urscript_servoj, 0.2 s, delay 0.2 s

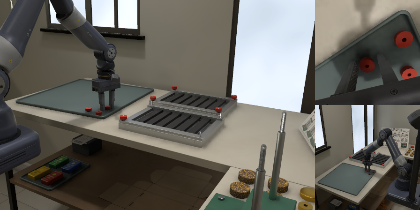R joints 12 43 88 0 48 90, 510 -94 21, 0 0 -100, -98 21 0, 38. Torso joints 511. Base. Camera -505 -889 445, 83 46 -31, 49 -87 1
servoj([0.2071, 0.7584, 1.5445, -0.0011, 0.8378, 1.5754])
rq_move(167)
set_torso([0.511])
set_base([0.000, 0.000, 0.0000])

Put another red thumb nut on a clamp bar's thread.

servoj([0.2075, 0.7582, 1.5436, -0.0018, 0.8397, 1.5754])
rq_move(255)
